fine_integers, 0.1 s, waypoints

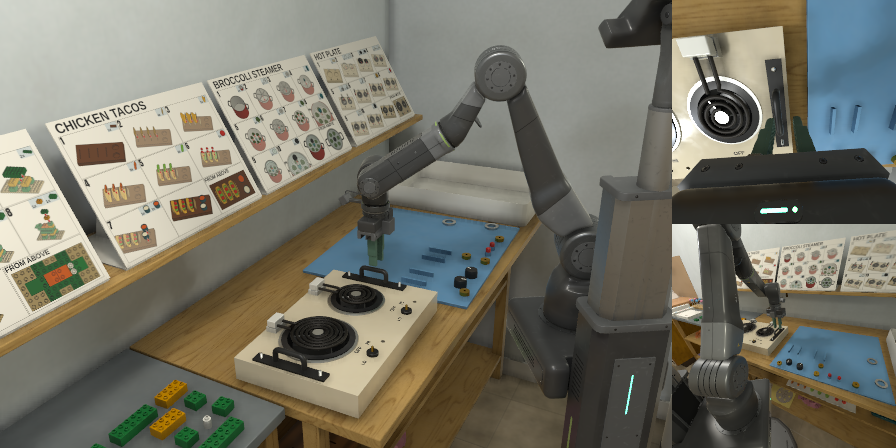R 231 449 124, 0 0 -100, 86 -52 0, 26. Base. Camera -1192 588 830, 92 -3 -39, -4 -100 -3
23103,44936,12441,27311,15443,12,2551,0,0,0

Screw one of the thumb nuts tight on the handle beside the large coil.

25737,41173,13175,27247,15547,-2,2851,79,-45,0
